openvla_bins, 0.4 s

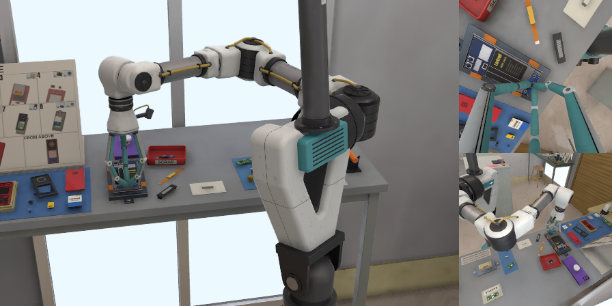R -264 76 1708, 1 92 38, 20 37 -91, 5, tips 0 -18 198, 4 0 199, -4 0 199. Base. Camera 901, 0 -89 -46

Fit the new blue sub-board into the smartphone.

129 132 130 129 127 127 17 128 128 128 128 128 128 128 128 128 128 128 128
